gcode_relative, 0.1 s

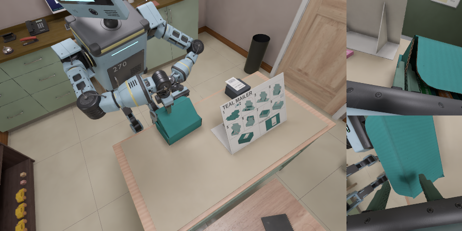R 482 -21 214, -13 7 -99, 95 -27 -14, 62. L 506 128 114, 97 -16 -18, -16 -99 3, 3. Base. Camera 995 -343 917, -50 35 -79, 67 74 -10

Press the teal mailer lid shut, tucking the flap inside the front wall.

T1 G91 G1 X-1.0 Y3.7 Z-13.7 A0.0 B-0.9 C0.5 S62.0
T2 G91 G1 X0.0 Y0.0 Z0.0 A0.0 B0.0 C0.0 S17.5
